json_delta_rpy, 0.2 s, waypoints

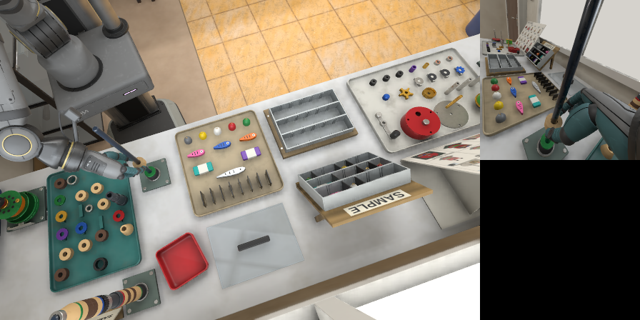R 481 82 868, -18 47 -86, 93 37 0, 15, tips 13 20 105, 13 56 105, 6 38 53. Base. Camera 792 238 1419, -34 11 -93, 46 89 -6

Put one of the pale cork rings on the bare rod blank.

{"arm": {"position": {"x": -0.7, "y": -0.3, "z": -51.4}, "rotation": {"roll": -0.1, "pitch": -0.1, "yaw": -0.2}, "grip": 0.00, "thumb": {"thumb_x": 0.3, "thumb_y": 12.1, "thumb_z": -3.3}, "index": {"index_x": 1.2, "index_y": -10.5, "index_z": -2.7}, "middle": {"middle_x": 0.0, "middle_y": 0.0, "middle_z": -0.1}}}
